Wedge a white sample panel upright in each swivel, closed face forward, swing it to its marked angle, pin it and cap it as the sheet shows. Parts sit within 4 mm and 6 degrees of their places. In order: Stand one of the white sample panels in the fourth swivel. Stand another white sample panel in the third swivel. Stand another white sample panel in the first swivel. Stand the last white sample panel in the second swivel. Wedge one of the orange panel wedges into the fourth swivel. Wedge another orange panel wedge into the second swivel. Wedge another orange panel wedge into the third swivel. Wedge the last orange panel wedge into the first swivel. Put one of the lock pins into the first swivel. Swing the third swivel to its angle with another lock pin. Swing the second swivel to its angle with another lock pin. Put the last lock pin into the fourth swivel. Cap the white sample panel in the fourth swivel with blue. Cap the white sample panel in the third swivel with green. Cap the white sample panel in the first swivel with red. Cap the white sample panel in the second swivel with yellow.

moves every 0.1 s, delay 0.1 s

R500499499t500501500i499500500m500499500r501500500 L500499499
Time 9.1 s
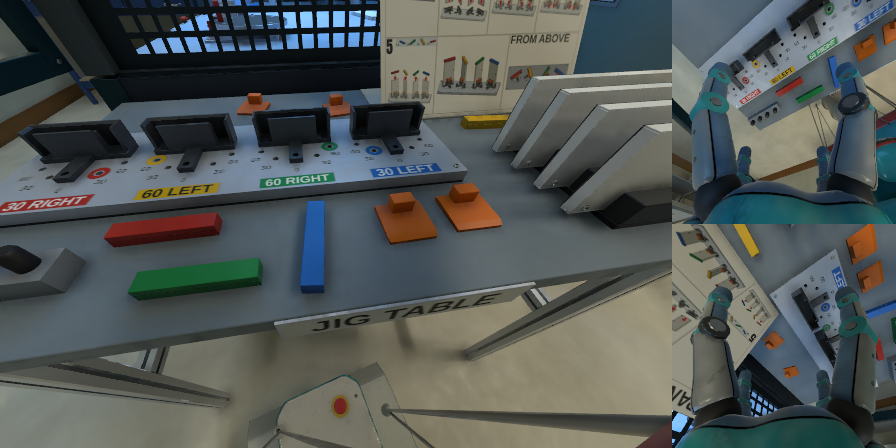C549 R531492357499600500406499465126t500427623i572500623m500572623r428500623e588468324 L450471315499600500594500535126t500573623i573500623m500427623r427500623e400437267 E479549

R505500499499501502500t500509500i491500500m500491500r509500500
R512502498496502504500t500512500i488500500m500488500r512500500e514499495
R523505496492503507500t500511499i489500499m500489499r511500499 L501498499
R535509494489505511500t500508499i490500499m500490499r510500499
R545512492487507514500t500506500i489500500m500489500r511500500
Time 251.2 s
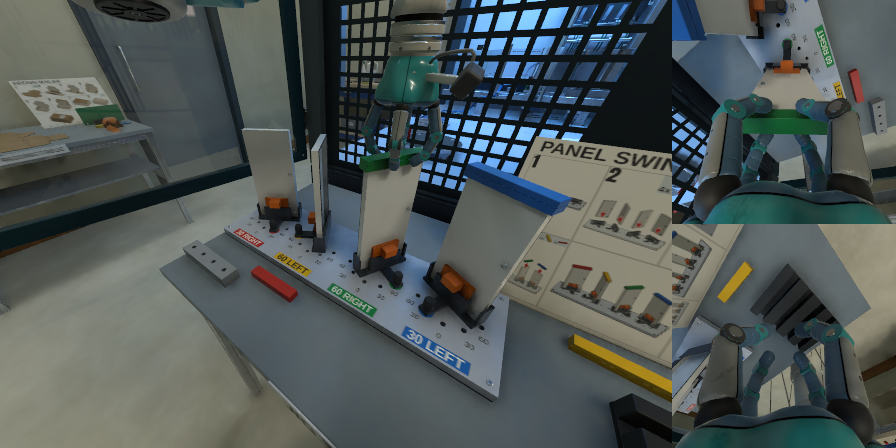C537 R598542257499600501439500421036t500476623i525500623m500525623r475500623e632484193 L519533339501600503464503407044t500528622i528500623m500471623r471500623e447481328 E525537

Li501500500
L499495499
L499488499
L497480499501504499500
L492475498502509497500
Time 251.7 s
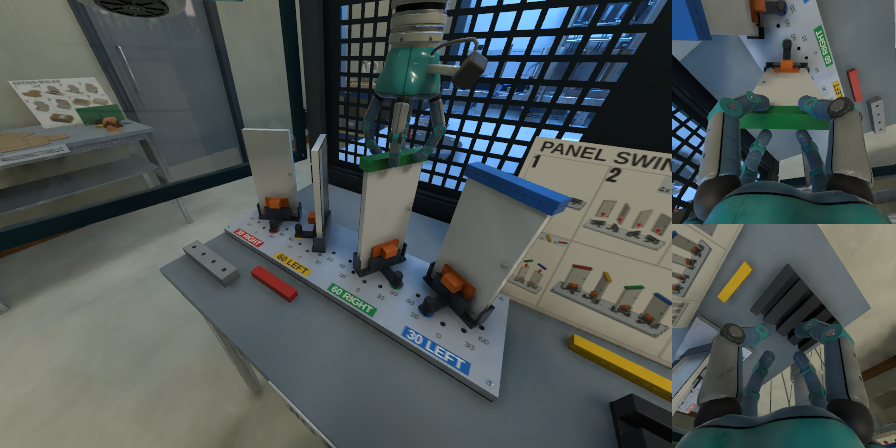C537 R598542257499600501439500421036t500476623i525500623m500525623r475500623e632484193 L519528339502600504462504407046t500530623i530500623m500470623r470500624e446479329 E525537

L479476495501514497500
L461482491500517500500
L450493489499519503500
L448504488498519504500
L453517489498517504500
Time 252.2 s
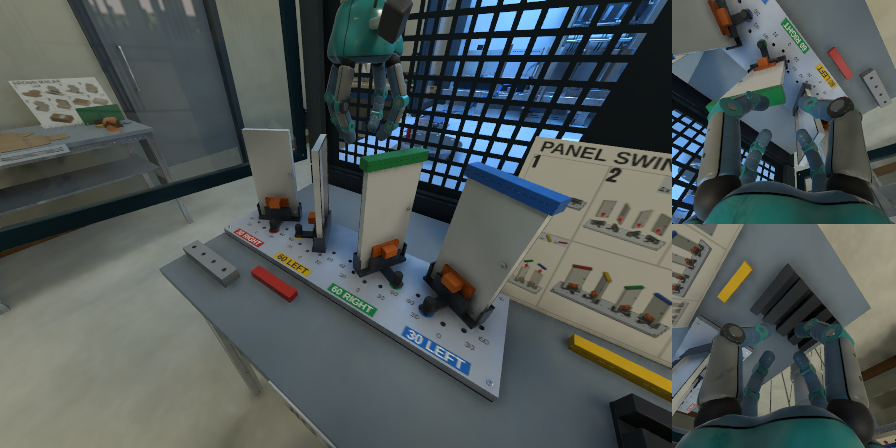C537 R598542257499600501439500421036t500476623i525500623m500525623r475500623e632484193 L499523335502600503436503423046t500530623i530500623m500470623r470500624e426477331 E525537

L460530490499516504500e466510496
L466540491499515504500e473513495
L470545492498515503500
L473546493498515502500
L473546494499515501500
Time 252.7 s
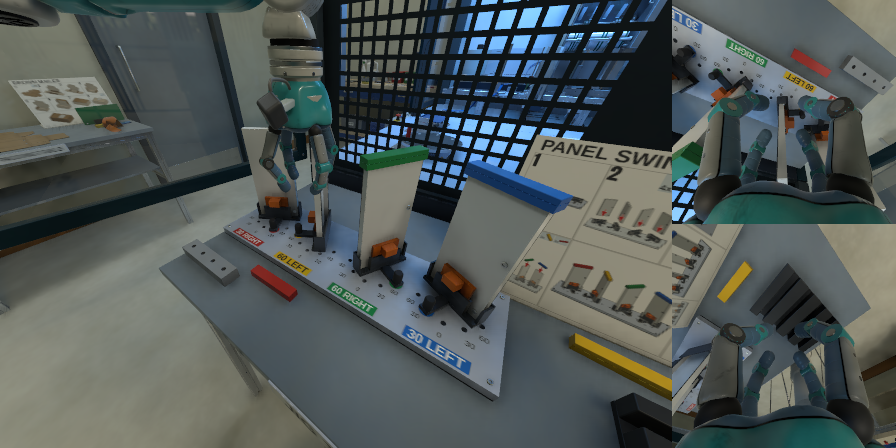C537 R598541257499600501439500421036t500476623i525500623m500525623r475500623e632484193 L482541331497600500418497443046t500530623i530500623m500470623r470500624e413482329 E525537

L473547495499515501500
L473547496499515500500
L475546496499514499500
L476544496500514499500
L480538496500513498500
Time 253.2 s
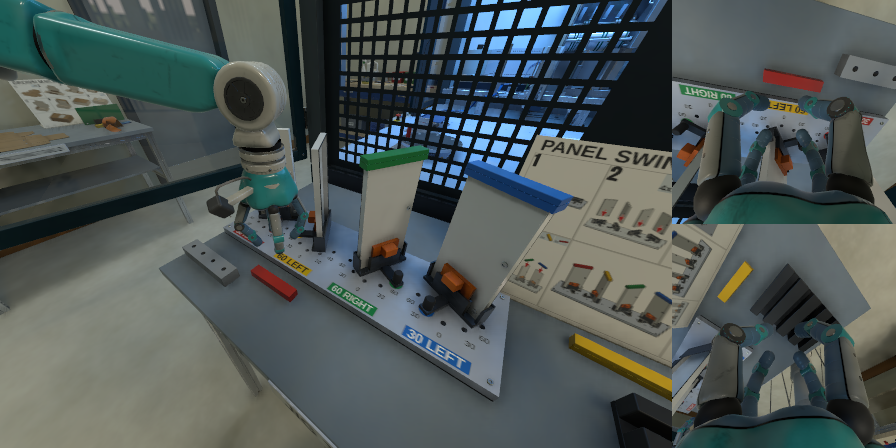C537 R598541257499600501439500421036t500476623i525500623m500525623r475500623e632484193 L467569328496600499405496470046t500530623i530500623m500470623r470500624e400494322 E525537

L487528498501511497500
L493518499501508497500
L498509499501506498500
L500504499
hold
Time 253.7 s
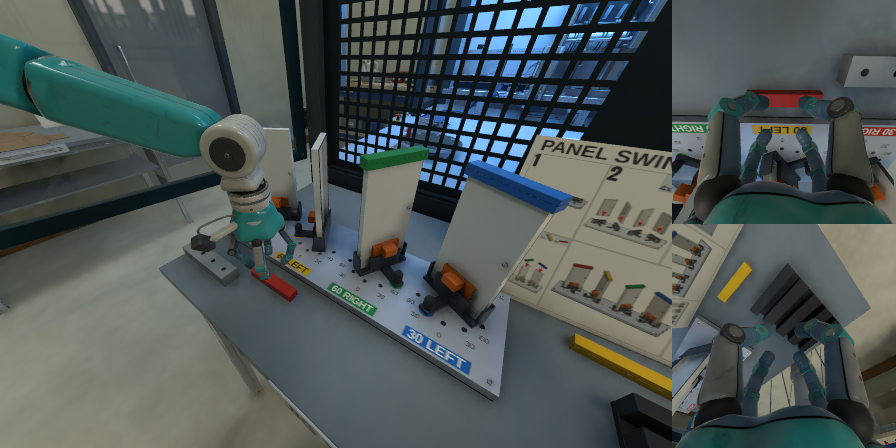C537 R598541257499600501439500421036t500476623i525500623m500525623r475500623e632484193 L463579328500600500401500484046t500530623i530500623m500470623r470500624e397498320 E525537

hold
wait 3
L500504500
L500510501
L499515501
L500517500
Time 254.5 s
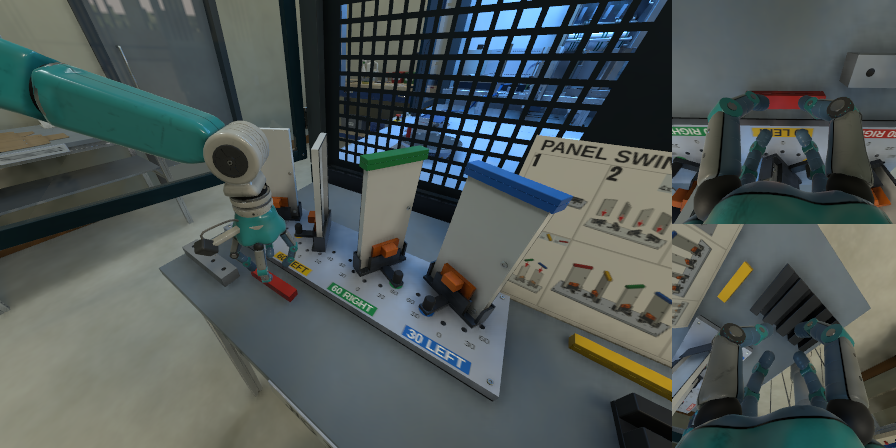C537 R598541257499600501439500421036t500476623i525500623m500525623r475500623e632484193 L463582328500600500401500484046t500530623i530500623m500470623r470500624e398500319 E525537

L500517500e506507499
L500515500
L500514500
L500512499
L499508499
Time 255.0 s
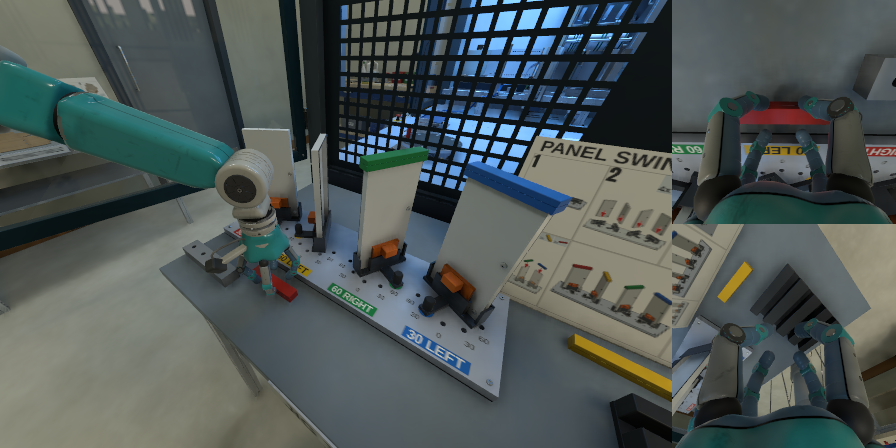C537 R598542257499600501439500421036t500476623i525500623m500525623r475500623e632484193 L463592328500600500401500484046t500530623i530500623m500470623r470500624e400505318 E525537

L500504499
hold
hold
hold
Lt500495500i496500500m500505500r506500500
hold
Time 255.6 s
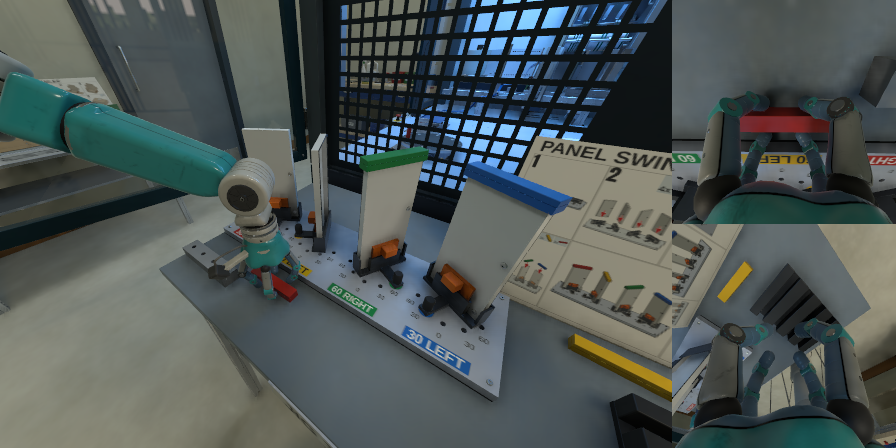C537 R598542257499600501439500421036t500476623i525500623m500525623r475500623e632484193 L463594328500600501401500484046t500530623i530500623m500470623r471500623e401506318 E525537

Lt500495500i496500501m500505500
Lt500495500i496500501m500505500r506500500
Lt500495500i495500500m500505500r506500500
Lt500499500i494500500m500505500r501500500
Lt500501499i496500499m500501499
Lt500486494i482500492m500518492r520500491
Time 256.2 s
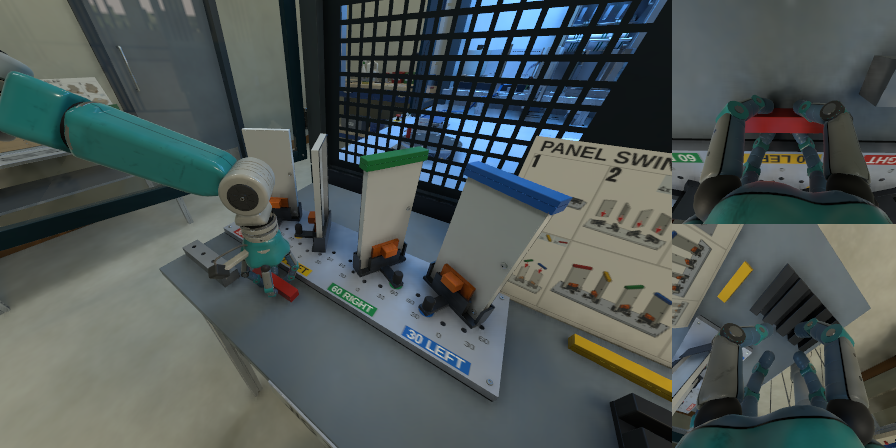C537 R598542257499600501439500421036t500476623i525500623m500525623r475500623e632484193 L464594328500600501401500484033t500524624i523500624m500477624r476500624e400505318 E525537

Lt500474486i467500479m500533479r535500478
Lt500468479i459500467m500541467r542500465
L500496499r541500466
L500489499
L500480502499499501500t500471480
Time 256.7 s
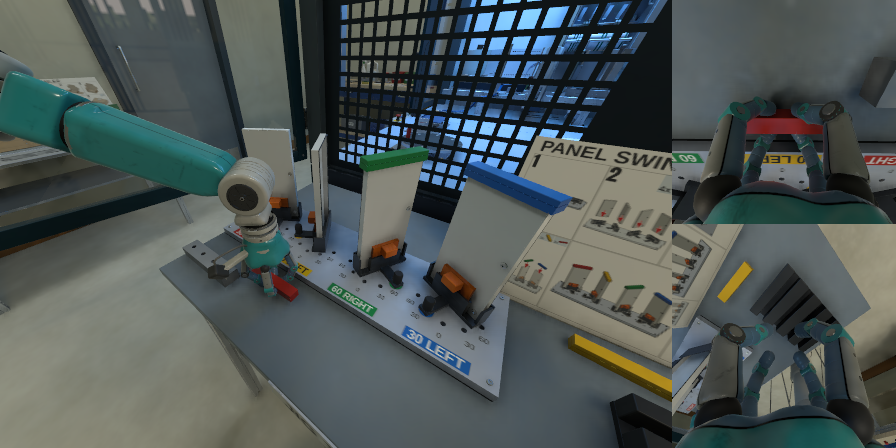C537 R598542257499600501439500421036t500476623i525500623m500525623r475500623e632484193 L463593328500600500401500484027t500520622i521500622m500480623r479500623e400505318 E525537

L500472506497496503500
L499464514496494504500
L499458522497493504500
L499455528498492504500
L498454530499492504500
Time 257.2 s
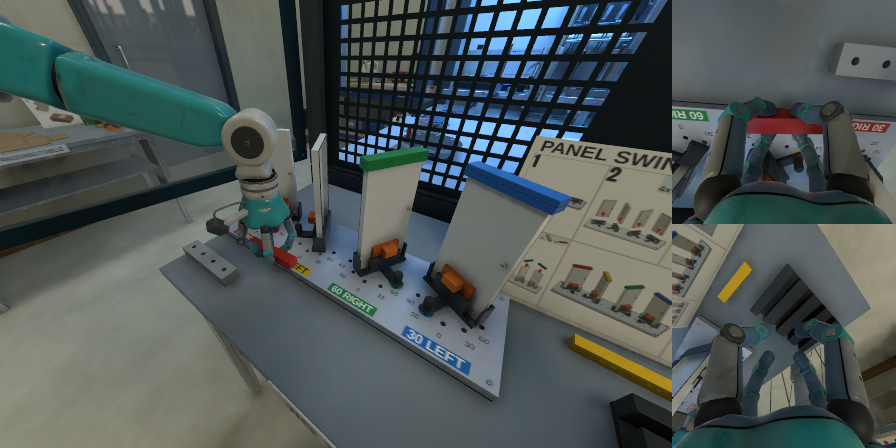C537 R598542257499600501439500421036t500476623i525500623m500525623r475500623e632484193 L463575336494600496403494475027t500520622i521500622m500480623r479500623e400497321 E525537

L497454530500492503500
L496453530501492502500
L496454529501493501500
L496453529501493501500
L496453528501492501500e504474505
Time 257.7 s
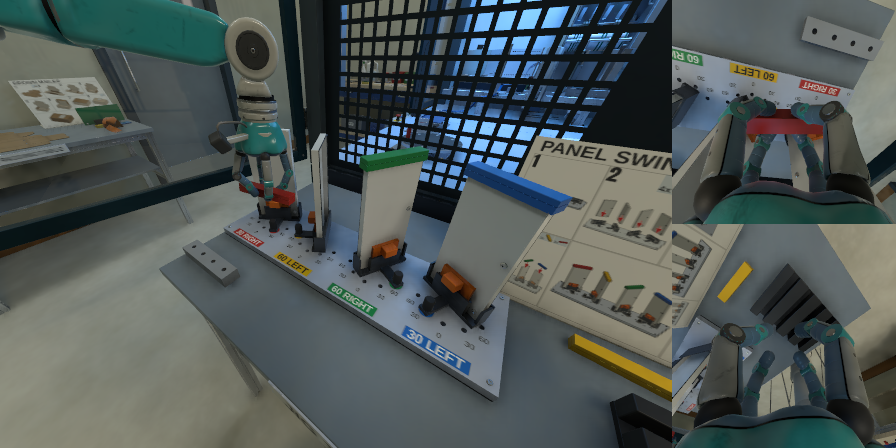C537 R598542257499600501439500421036t500476623i525500623m500525623r475500623e632484193 L461549354491599495409490460027t500520622i521500622m500480623r479500623e402482326 E525537

L496453528502492500500
L494455530503492499500
L493457533503492498500
L494463536504492497500
L494472540505492496500
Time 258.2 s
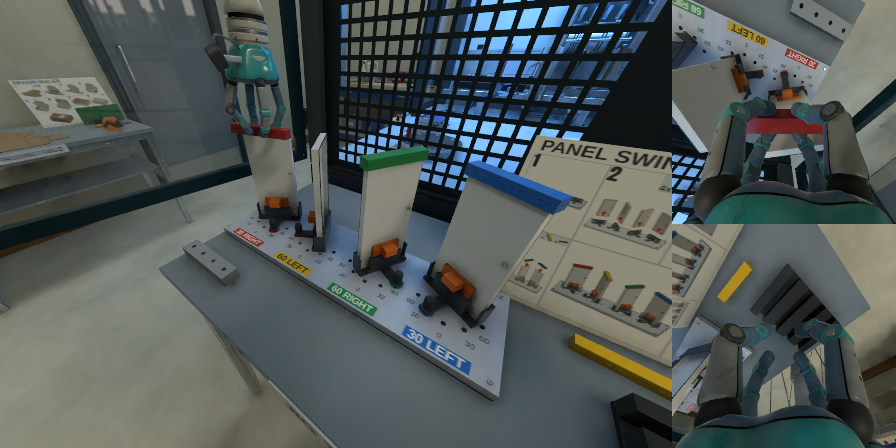C537 R598541257499600501439500421036t500476623i525500623m500525623r475500623e632484193 L459527369494600498415493447027t500520622i521500622m500480623r479500623e403473327 E525537

L495485535504492496500
L495498525502493496500
L497505514501496498500
L499506506500498499500
L500504501499499500500
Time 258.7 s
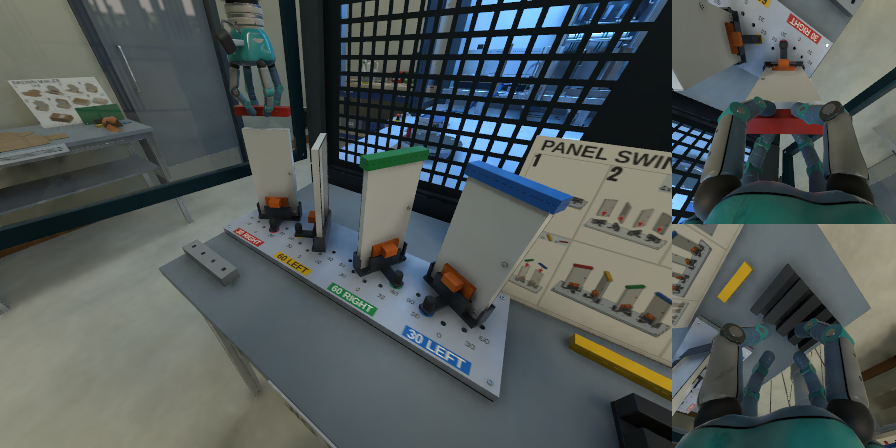C537 R598542257499600501439500421036t500476623i525500623m500525623r475500623e632484193 L457524383500600501422500438027t500520622i521500622m500480623r479500623e409472329 E525537

hold
hold
hold
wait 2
L499503498502500499500
L499508498503501499500t500471481m499540467
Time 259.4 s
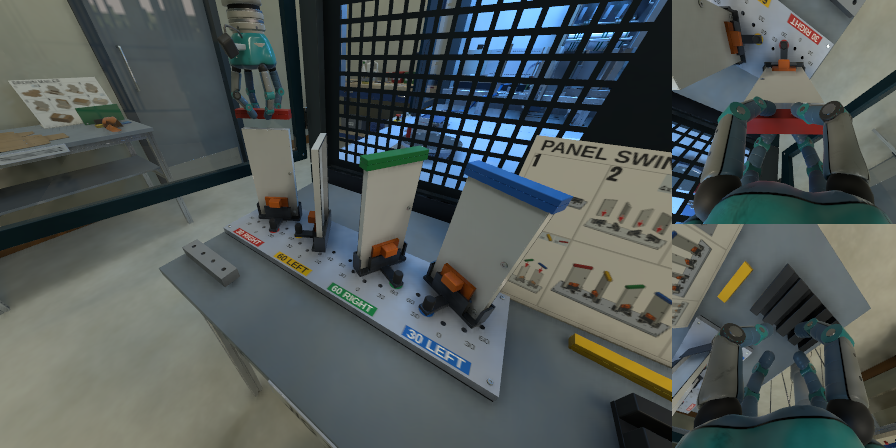C537 R598542257499600501439500421036t500476623i525500623m500525623r475500623e632484193 L457525383500600501422500437027t500520622i521500622m500480623r479500623e408472329 E525537

L499509499
L499508500501500499500
L499508499
L499507499501500500500
L500505499m499540467
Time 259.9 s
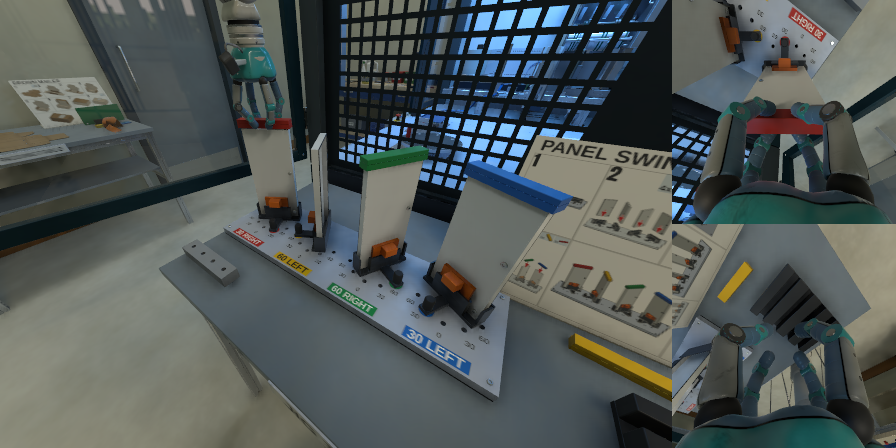C537 R598542257499600501439500421036t500476623i525500623m500525623r475500623e632484193 L457530383501600503422503438027t500520622i521500622m500480623r479500623e407475328 E525537

L500504499m499540467
L500502499m499540467
Lm499540467
Lt500472481m499540467
Lm499540466
Lm498540466
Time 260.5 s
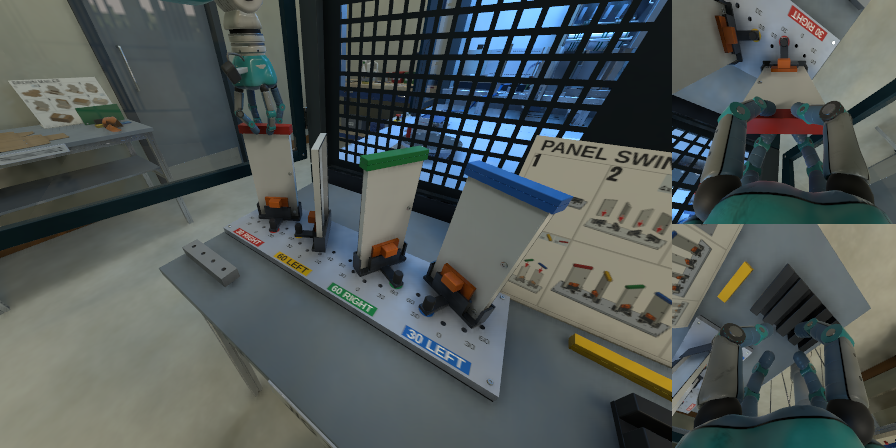C537 R598542257499600501439500421036t500476623i525500623m500525623r475500623e632484193 L457532383501600504422503438027t500520622i521500622m500480623r479500623e407476328 E525537

Lm498540467
Lt500478487i468500478m499533477r534500476
Lt500492497i487500495m499513495r513500495
Lt500501500i501500500m500499500r499500500
Lt500502500i502500500m500498500r498500500
Lt500502500i503500500m500497500r497500500
Lt500503500i504500500m500497500r497500500
Lt500507500i506500500m500493500r493500500
Lt500508500m500493500r493500500
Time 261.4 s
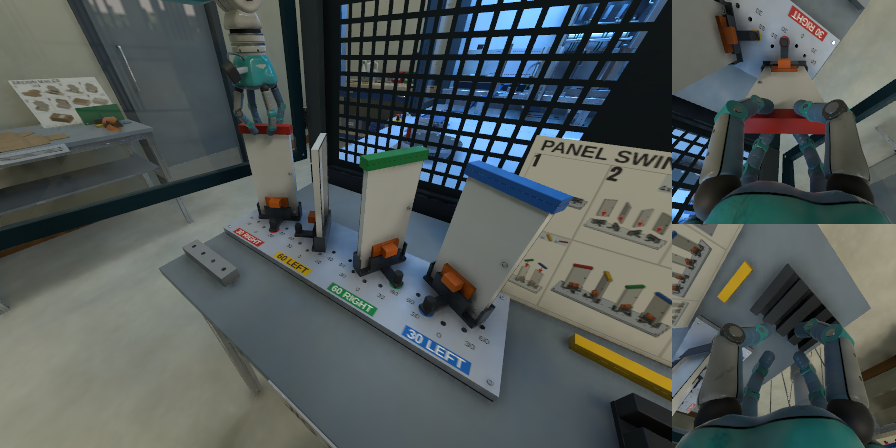C537 R598542257499600501439500421036t500476623i525500623m500525623r475500623e632484193 L457532383501600504422503438036t500525623i525500623m500475623r475500623e407476328 E525537

Lt500504500m500496500r496500500
hold
L500498499
L500491499
L499483498
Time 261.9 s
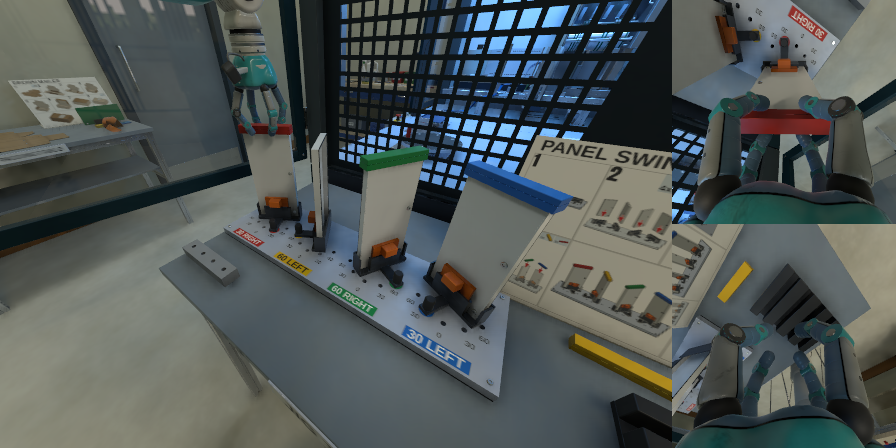C537 R598542257499600501439500421036t500476623i525500623m500525623r475500623e632484193 L457531383501600504422503438047t500530623i530500623m500470623r470500623e407475328 E525537

L496474495
L493468490
Re500499500 L489461484e481479493
L485459479e478476491
L486465481
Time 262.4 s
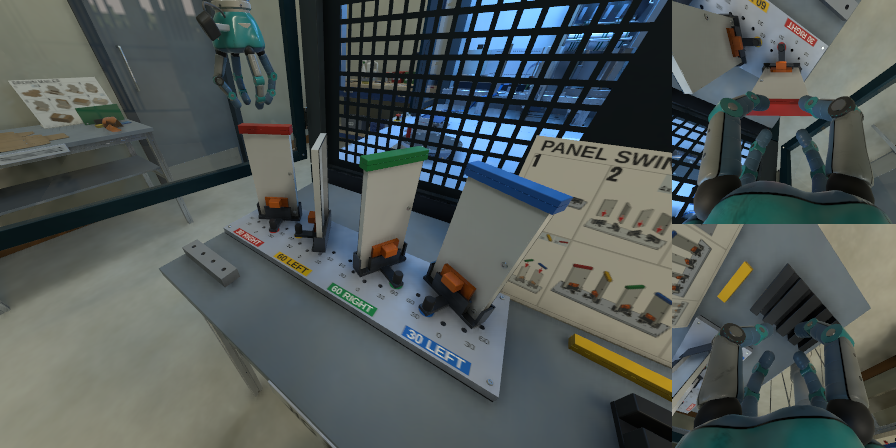C537 R598542257499600501439500421036t500476623i525500623m500525623r475500623e632484193 L453516378501600505422504438047t500530623i530500623m500470623r470500623e402469326 E525537

L490476485
L495485491
L497492496
L499496498
hold
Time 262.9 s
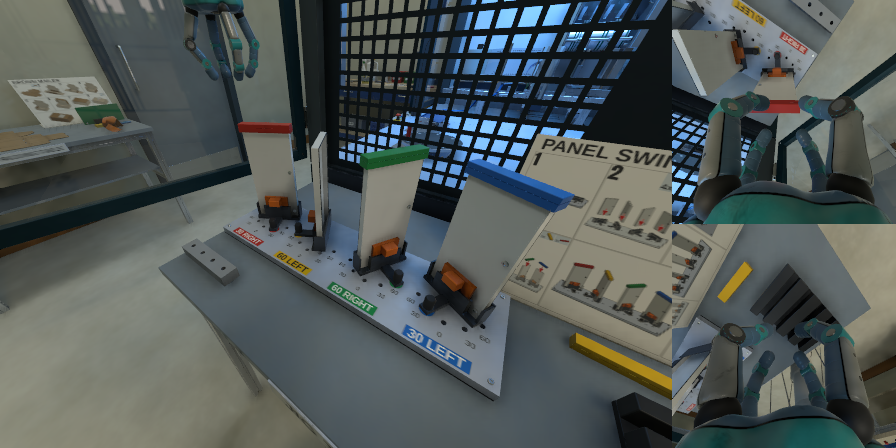C537 R598541257499600501439500421036t500476623i525500623m500525623r475500623e632483193 L449506373501600504422503438047t500530623i530500623m500470623r470500623e395462323 E525537

hold
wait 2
B500500495
B500500486
B500500474
R500499498 B500499463
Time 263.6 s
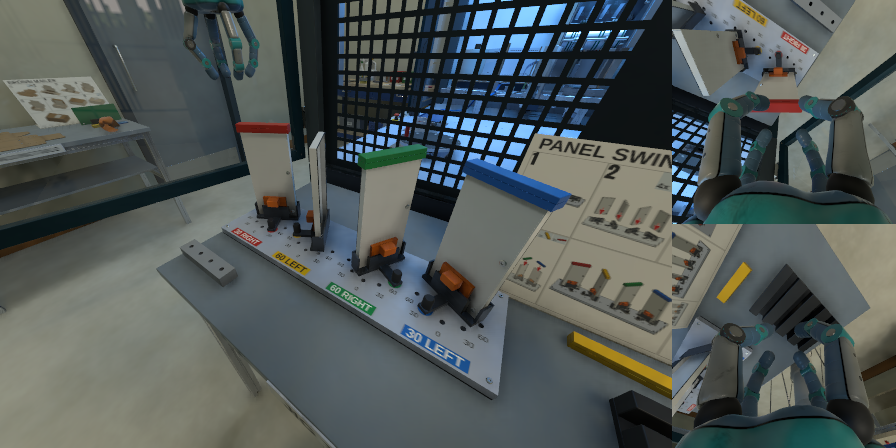C537 R598541257499600501439500421036t500476623i525500623m500525623r475500623e631483191 L449507373501600504422503438047t500530623i530500623m500470623r470500623e396462324 E525537

L501498499 B500498455
B500497447
R501499500 B500496438
B500494432
R500499498500501500500 B500491429
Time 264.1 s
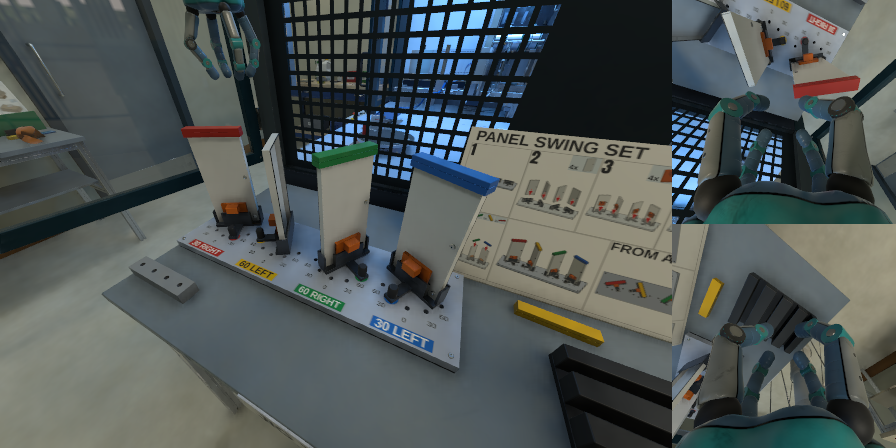C537 R598541257499600501439500421036t500476623i525500623m500525623r475500623e631483189 L450506373501600504422503438047t500530623i530500623m500470623r470500623e398462326 E525537

L501499500 B500489426
B500487422
B501484422
B501482425
B501479426
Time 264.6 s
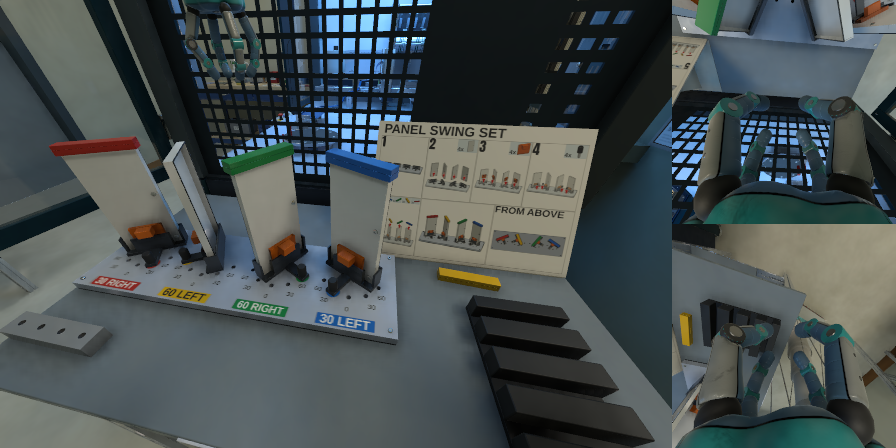C537 R598541256499600501438500421036t500476623i525500623m500525623r475500623e631483188 L450506373501600504422503438047t500530623i530500623m500470623r470500623e398462326 E525537

B502477428
L500499499 B503474431
B504472438
B504470448
B504468459
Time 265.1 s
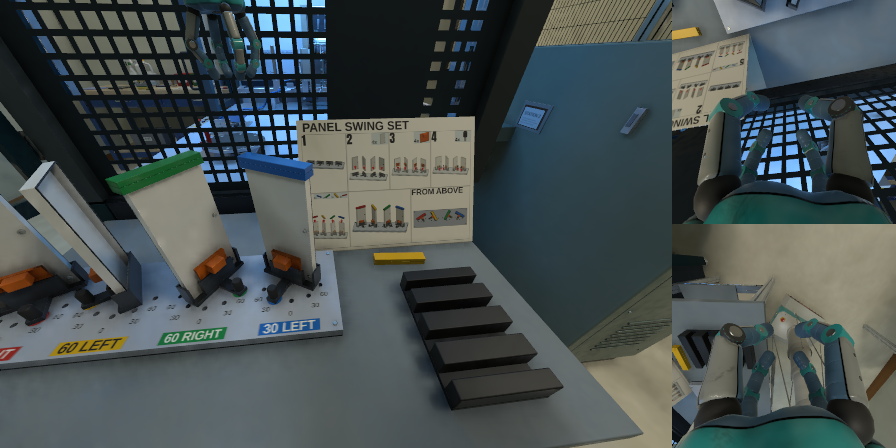C537 R598541256499600501438500421036t500476623i525500623m500525623r475500623e631483190 L450506373501600504422503438047t500530623i530500623m500470623r470500623e397462326 E525537

L498498499 B504466468
B503465476
L500499500 B503464485
R499498500500499500500 B502463491
L498498497
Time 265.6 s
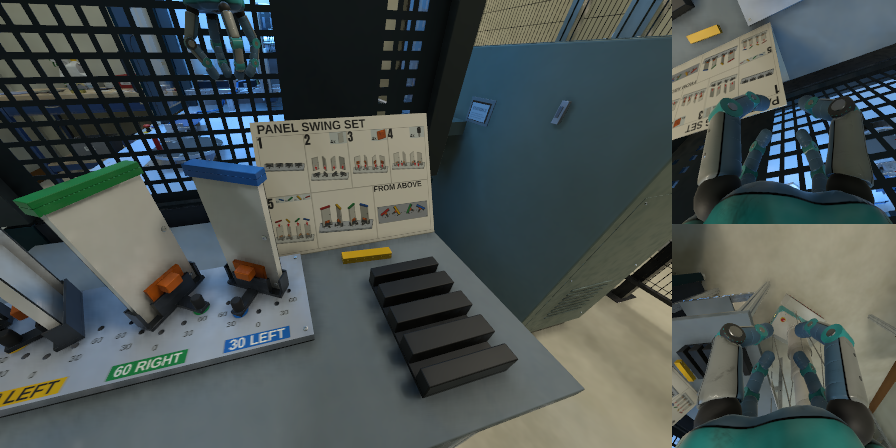C537 R598541256499600500438500421036t500476623i525500623m500525623r475500623e632483192 L450507373501600504422503438047t500530623i530500623m500470623r470500623e395462323 E525537

hold
hold
hold
B500500500
E512499
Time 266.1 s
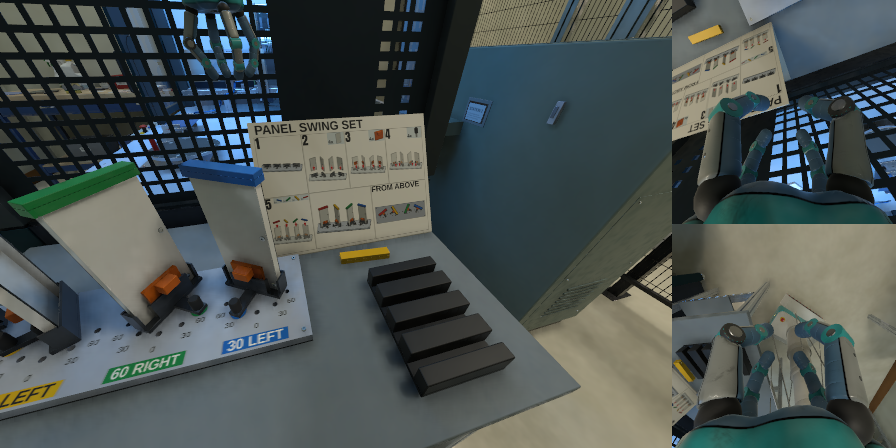C537 R598541257499600500439500421036t500476623i525500623m500525623r475500623e632483192 L450506373501600504422503438047t500530623i530500623m500470623r470500623e395462323 E525537

E537497
E566494
E583493
E580493
E555495
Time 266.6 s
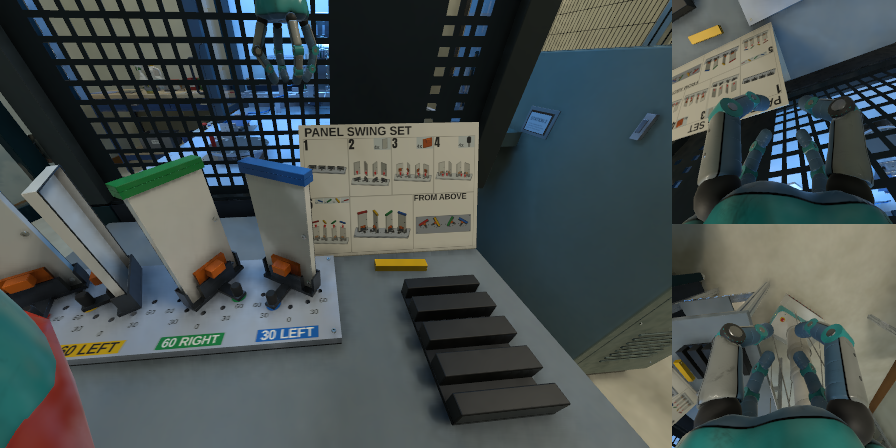C535 R601541228499600501420500440036t500476623i525500623m500525623r475500623e617484157 L489507380502600504408503461047t500530623i530500623m500470623r470500623e423462346 E540535

hold
hold
hold
hold
hold
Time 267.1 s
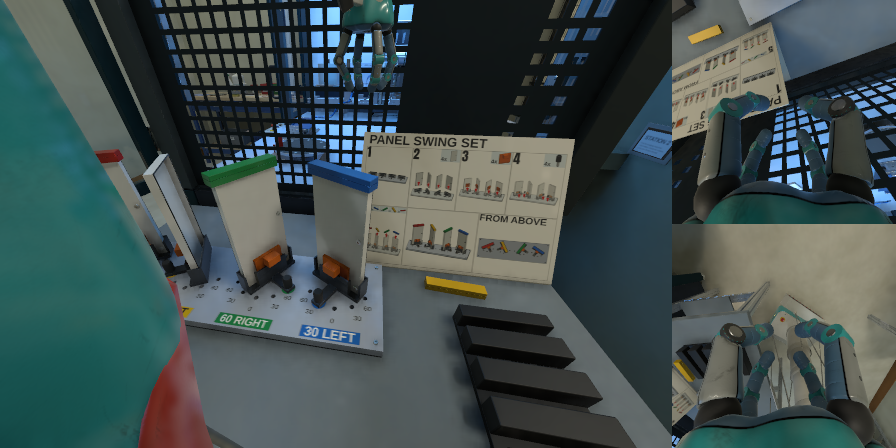C535 R600542213499600501412500452036t500476623i525500623m500525623r475500623e605484141 L510507379502600503403503474047t500530623i530500623m500470623r470500623e440463355 E549534

hold
L504503495498499500500
L508509490496498500500
L515517483493495500500
L521523477490493500500
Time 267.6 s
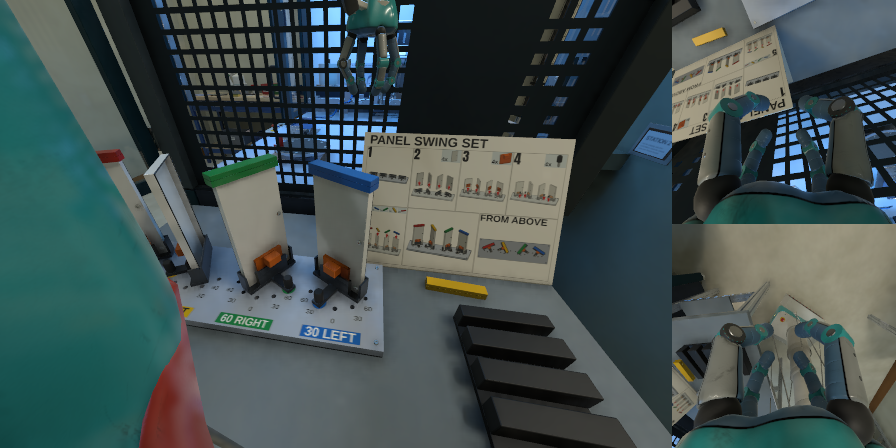C535 R600542213499600501412500452036t500476623i525500623m500525623r475500623e605484141 L513510376502600499404502472047t500530623i530500623m500470623r470500623e443465356 E549534

L525529472489492500500
L527531470490491501500
L528533469492490503500
L528533469494490503500
L528534471496490503500
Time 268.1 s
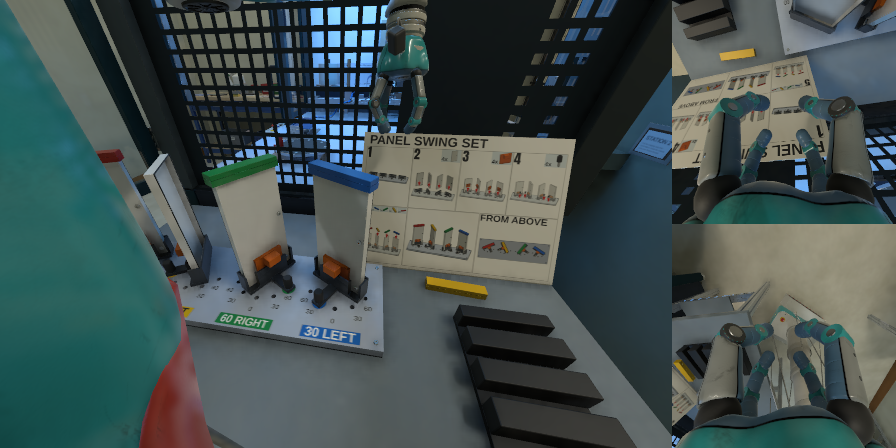C535 R600542213500600501412500452036t500476623i525500623m500525623r475500623e605484141 L527527360501598482410493457047t500530623i530500623m500470623r470500623e457476354 E549534

L527536472499491504500e531516492
R499499499 L528536472502492504500e531517489
L528536472504493503500e531519487
L526538472506494502500e530519486
L524538474509495502500
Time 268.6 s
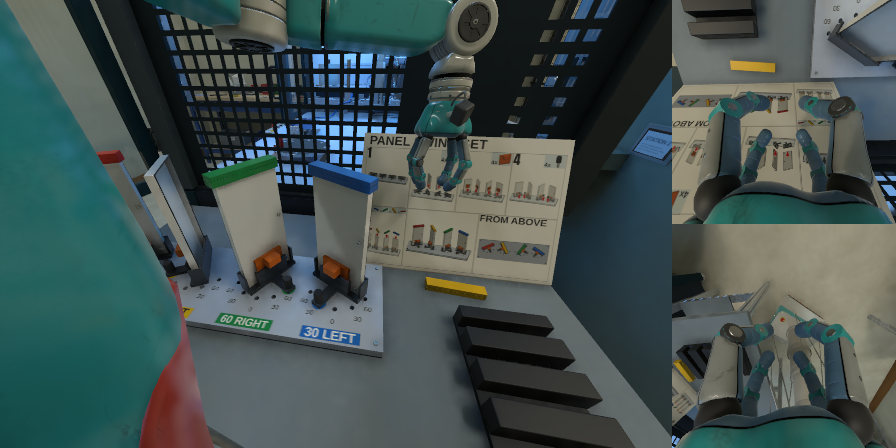C535 R600542213500600501412500452036t500476623i525500623m500525623r475500623e605484141 L542548345497599484419488443047t500530623i530500623m500470623r470500623e473486348 E549534

L524538474512498500500
L523539474514500498500
L520540475515503497500
L517537479514506495500
L511530485512507495500
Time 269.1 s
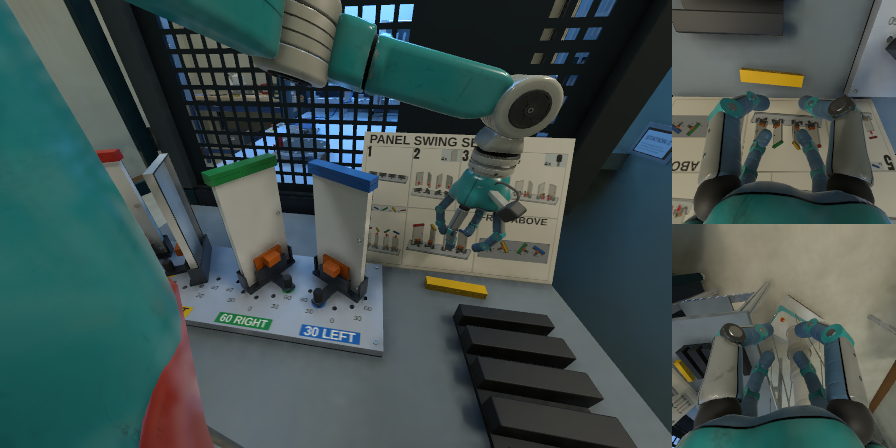C535 R600542213500600501412500452036t500476623i525500623m500525623r475500623e605484141 L555569332499600507418504442047t500530623i530500623m500470623r470500623e487496338 E549534

L505521492510506496500
L502513496507505497500
L500507498504503499500
hold
hold
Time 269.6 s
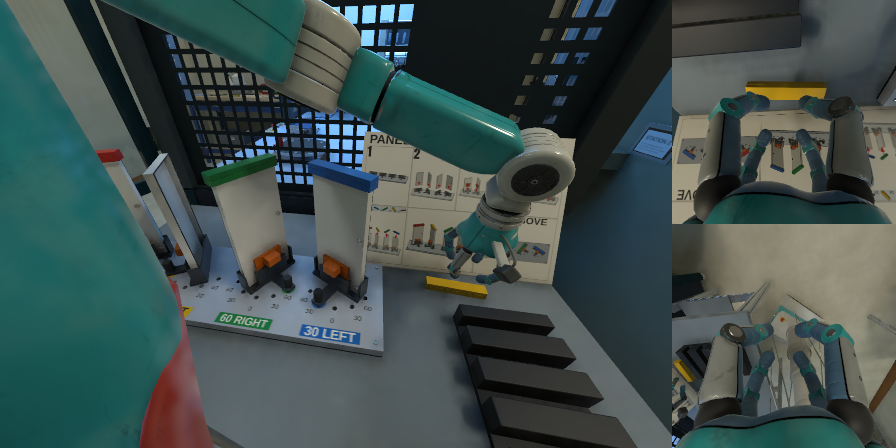C535 R600542213500600501412500452036t500476623i525500623m500525623r475500623e605484141 L557578329506598520414515451047t500530623i530500623m500470623r470500623e489499335 E549534

hold
hold
hold
L499506501
L499514502
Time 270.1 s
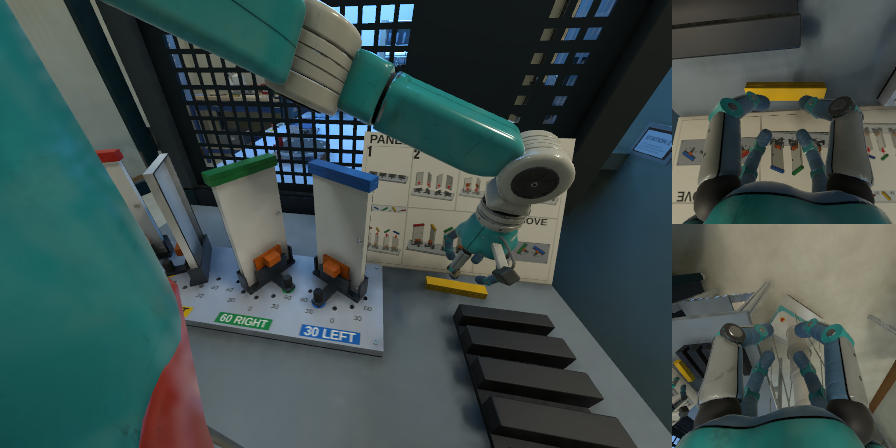C535 R600542213499600501412500452036t500476623i525500623m500525623r475500623e605484141 L557578330506598520414515451047t500530623i530500623m500470623r470500623e489500334 E549534

L499519501e502508493
L500519501500499499500
L499519501
L499517500
L500512500
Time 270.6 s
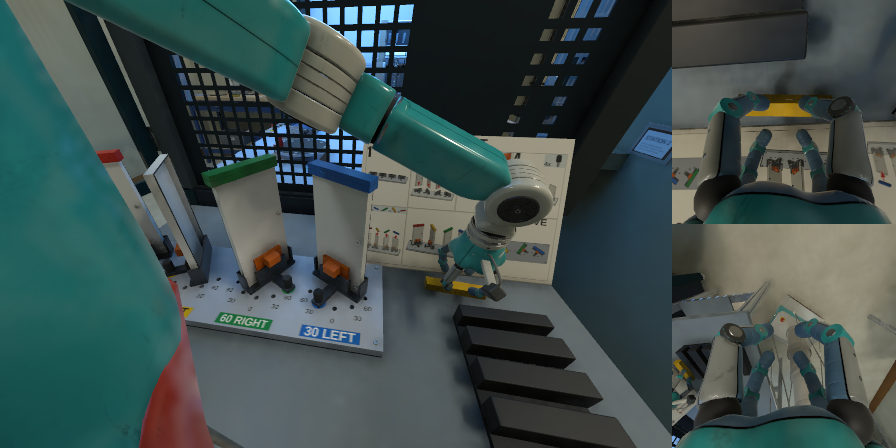C535 R600542213499600501412500452036t500476623i525500623m500525623r475500623e605484141 L557589331506598520415515450047t500530623i530500623m500470623r470500623e490506330 E549534

L500507499
hold
hold
L499499500t500500501
hold
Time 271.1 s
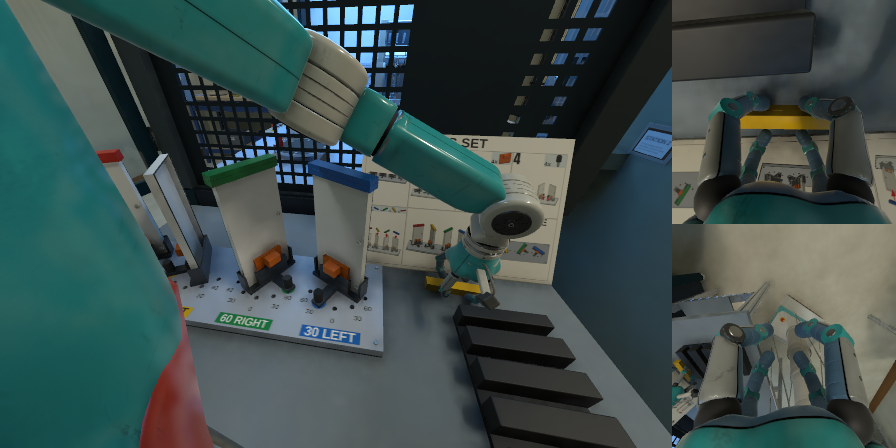C535 R600542213499600501412500452036t500476623i525500623m500525623r475500623e605484141 L557592330506598520415515450046t500530623i530500623m500470623r470500623e490507329 E549534

hold
hold
Lt500496500i496500500m500504500r505500500
Lt500495500m500505500r506500500
Lt500495500i495500500m500505500r506500500
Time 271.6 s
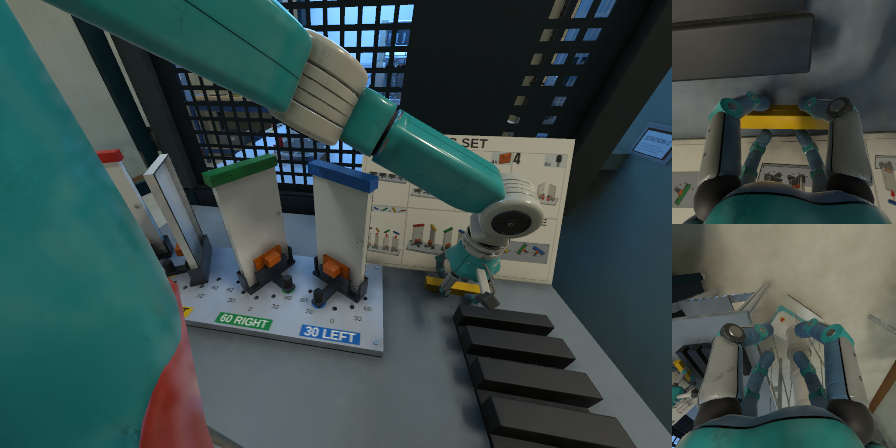C535 R600542213499600501412500452036t500476623i525500623m500525623r475500623e605484141 L557592330506598520415515450045t500529623i529500623m500471623r471500623e490507329 E549534

Lt500495500i495500500m500505500r506500500
Lt500495500i495500500m500505500r506500500
Lt500500499i495500500m500505500r501500499
Lt500493497i491500496m500510496r511500495
Lt500481490i474500486m500526485r528500484
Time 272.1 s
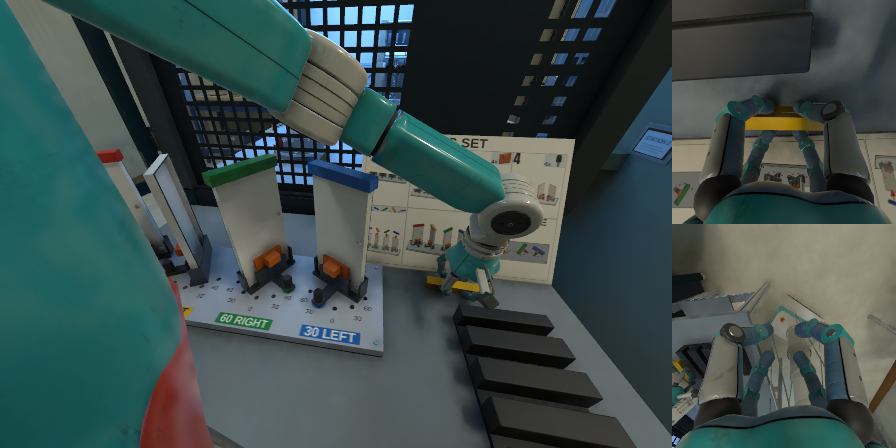C535 R600542213499600501412500452036t500476623i525500623m500525623r475500623e605484141 L557592330506598520415515450033t500524623i523500624m500477624r476500624e490507329 E549534

Lt500471482i462500472m500538472r540500471
Lt500470480i460500468m500539469r540500468
L500498499m500537471r539500470
L500492499
L500485499499500500500
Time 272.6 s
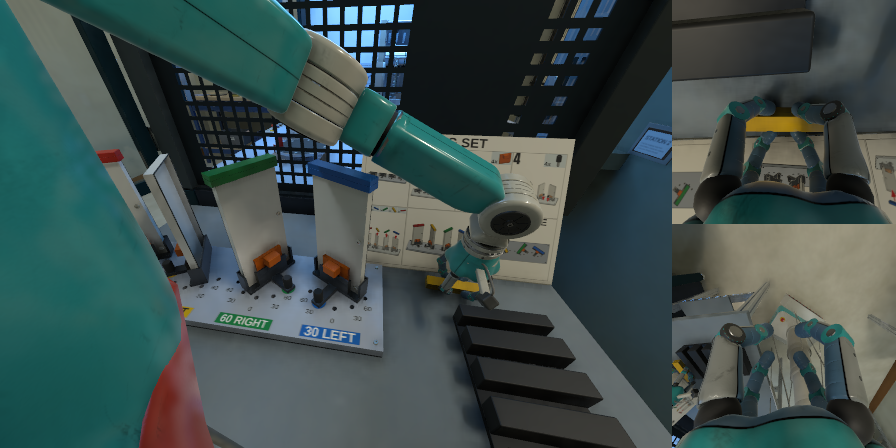C535 R600542213499600501412500452036t500476623i525500623m500525623r475500623e605484141 L557592330506598520415515450027t500520622i522500623m500480621r480500622e490507329 E549534

L499480500492497498500
L497477500484495496500
L493471501476494493500
L489464501471494490500
R499498500 L485458503470495487500e454496527
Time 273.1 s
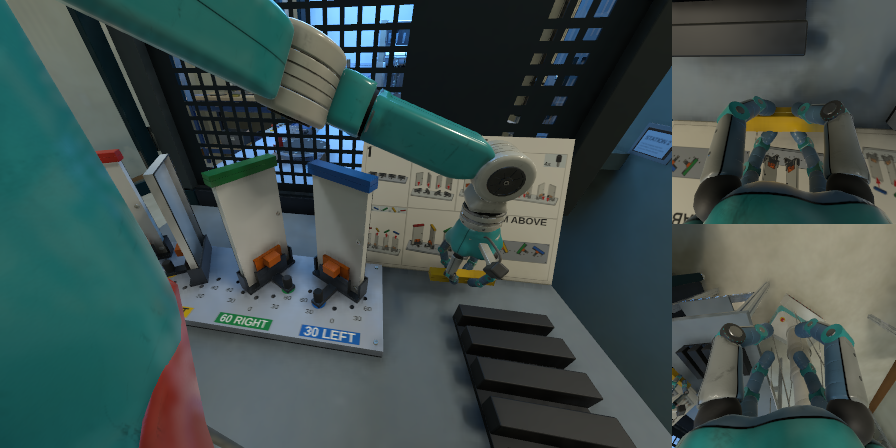C535 R600542213499600501412500452036t500476623i525500623m500525623r475500623e605484141 L555580330513599494419507441027t500520622i522500623m500480621r480500622e478503340 E549534

L481454505471497485500e449496524
L476452509475499482500
L473453512479500480500i460501467
L469455514484501479500
L467457515488502479500
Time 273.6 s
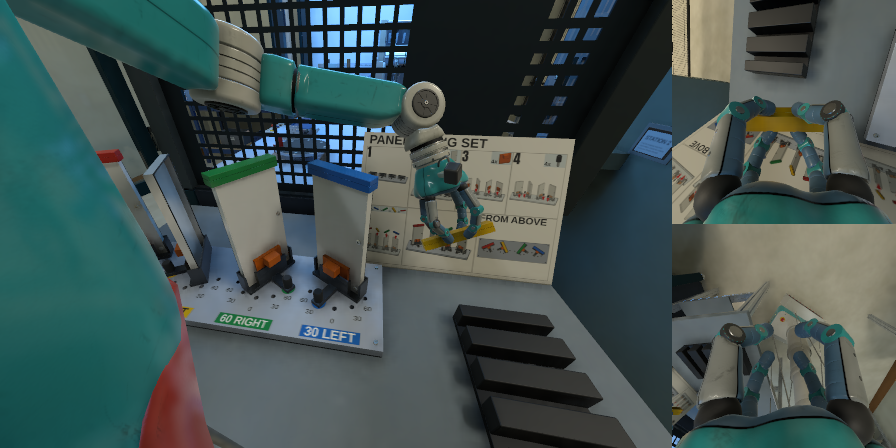C535 R600542213499600501412500452036t500476623i525500623m500525623r475500623e605484141 L544556333541577452422503437027t500520622i522500623m500480621r480500622e448503350 E549534

L465460516493502479500
L464461516497502479500
L462463514500503480500
L461463513503504481500e453490493
L459464511507504482500e455485492
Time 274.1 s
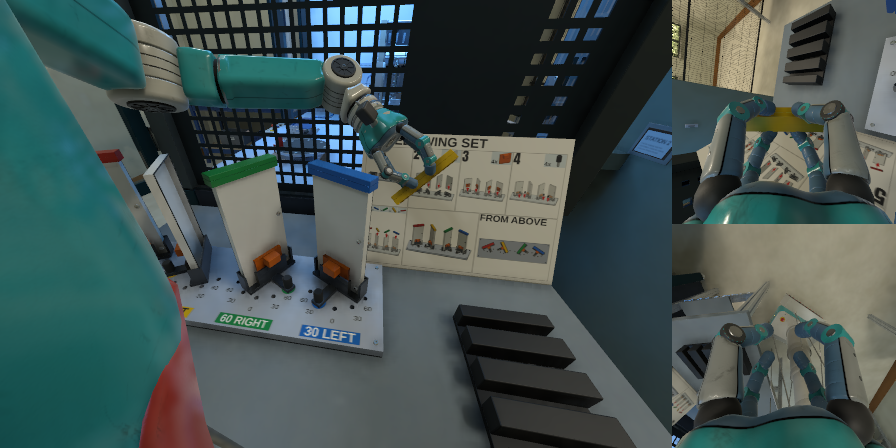C535 R600542213499600501412500452036t500476623i525500623m500525623r475500623e605484141 L526534341564553444425527440027t500520622i522500623m500480622r480500622e421500348 E549534

L458466509510505484500i460501467r538501471
L455470507512506486500
L453473507514508488500
L451477506516509492500
L449481504517511496500
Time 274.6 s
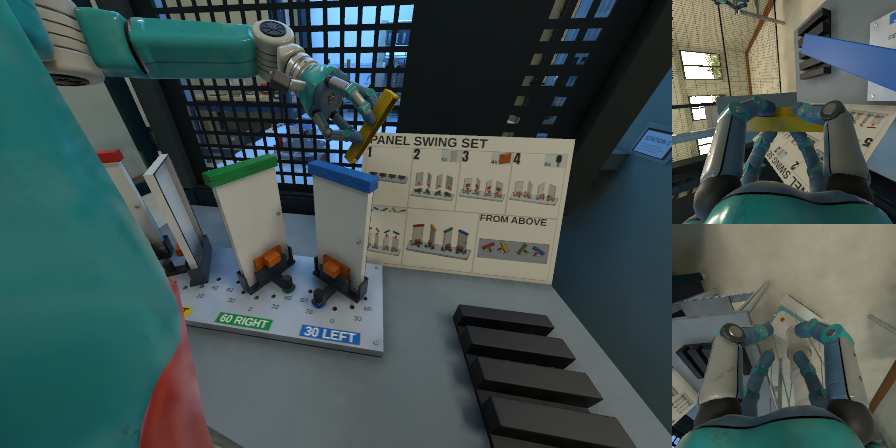C535 R600542213499600501412500452036t500476623i525500623m500525623r475500623e605484141 L502518347571547447430558458027t500520622i522500623m500480622r480500622e398489341 E549534

L448485500518514499500e472464485
L447488498518516502500i460501466m501537472r538501471e474465483
L447492496518517506500
L447496494517517509500i460501466m501537472r538501472
L447500494516515510500i460501466m501537472r538501472
